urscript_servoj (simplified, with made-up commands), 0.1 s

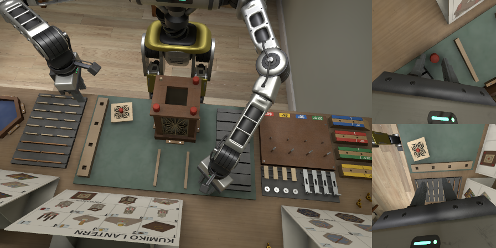R joints 106 60 -94 110 -79 96 -49, 407 -264 1083, 0 0 -100, 99 16 0, 38. L joints 86 20 -119 52 -68 50 -20, 611 156 862, 18 -19 -97, -72 -70 0, 40. Torso joints 459. Base. Camera 822 78 1746, -45 -1 -89, -8 100 3
right: servoj([1.8497, 1.0485, -1.6461, 1.9188, -1.3819, 1.6839, -0.8581])
right: rq_move(167)
left: servoj([1.4995, 0.3430, -2.0700, 0.9007, -1.1857, 0.8730, -0.3414])
left: rq_move(162)
set_torso([0.459])
set_base([0.000, 0.000, 0.0000])

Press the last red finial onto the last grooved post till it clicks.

left: servoj([1.4698, 0.3199, -2.0656, 0.8579, -1.1837, 0.8639, -0.3506])
set_base([0.000, 0.000, 0.0001])
